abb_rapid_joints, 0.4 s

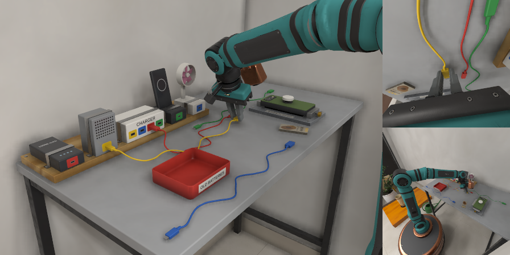R joints 30 1 108 -25 62 74, 566 -387 29, -3 -41 -91, 100 -7 -1, 16. Camera 131 576 431, 49 -78 -39, -85 -53 0
MoveAbsJ [30.0,1.1,108.1,-24.6,62.2,74.1], vmax, fine, tool0;
g_MoveTo 15.8;

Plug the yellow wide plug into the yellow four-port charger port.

MoveAbsJ [23.4,-4.0,109.4,-19.9,59.2,54.2], vmax, fine, tool0;
g_MoveTo 0.0;
